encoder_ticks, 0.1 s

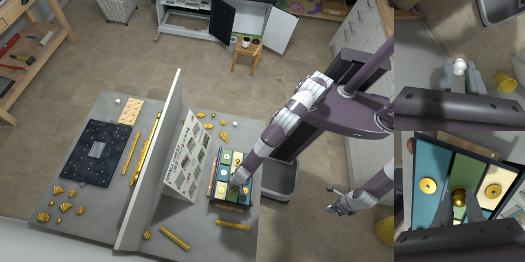R joints 25 63 25 58 0 35 121, 504 -395 130, 1 0 -100, 56 -83 0, 26. L joints -18 40 34 74 0 31 74, 478 52 202, 0 0 -100, -82 57 0, 26. Torso joints 938. Base. Camera 863 -513 1255, -47 -13 -87, -31 95 3
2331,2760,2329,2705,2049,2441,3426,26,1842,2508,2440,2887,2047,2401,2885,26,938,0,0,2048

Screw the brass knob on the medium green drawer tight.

2332,2760,2330,2706,2050,2441,3425,42,1842,2507,2440,2888,2047,2401,2885,1,938,0,0,2048
